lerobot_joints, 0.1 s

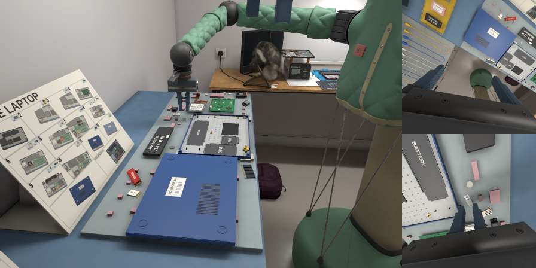R joints 98 38 -108 99 94 -76 -13, 807 -150 66, 0 0 -100, 95 -30 0, 18. L joints 120 61 -96 95 -74 109 -145, 739 462 446, 0 0 -100, 0 -100 0, 110. Torso joints 651. Base. Camera 921 911 467, -15 -89 -44, -98 18 -1
{"right_j1.pos": 98.2, "right_j2.pos": 38.3, "right_j3.pos": -107.6, "right_j4.pos": 98.8, "right_j5.pos": 94.0, "right_j6.pos": -76.4, "right_j7.pos": -13.4, "right_grip.pos": 16, "left_j1.pos": 120.5, "left_j2.pos": 61.4, "left_j3.pos": -95.9, "left_j4.pos": 94.5, "left_j5.pos": -73.7, "left_j6.pos": 109.2, "left_j7.pos": -144.8, "left_grip.pos": 100, "t1.pos": 651.2, "forward.pos": 0.0, "left.pos": 0.0, "turn_left.pos": 0.0}

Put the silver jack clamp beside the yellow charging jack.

{"right_j1.pos": 98.0, "right_j2.pos": 38.1, "right_j3.pos": -107.9, "right_j4.pos": 98.6, "right_j5.pos": 93.9, "right_j6.pos": -76.0, "right_j7.pos": -24.0, "right_grip.pos": 16, "left_j1.pos": 120.4, "left_j2.pos": 61.4, "left_j3.pos": -95.9, "left_j4.pos": 94.6, "left_j5.pos": -73.8, "left_j6.pos": 109.1, "left_j7.pos": -144.8, "left_grip.pos": 100, "t1.pos": 652.2, "forward.pos": 0.0, "left.pos": 0.0, "turn_left.pos": 0.0}
